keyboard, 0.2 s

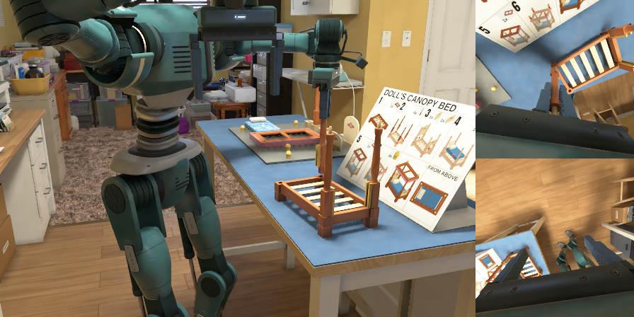R -2 101 679, 0 100 0, -98 0 -22, 110. L 226 236 1130, 0 100 0, -40 0 -92, 16. Base. Camera 462, 0 30 95, 100 1 0

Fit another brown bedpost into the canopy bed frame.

L> f8 x15
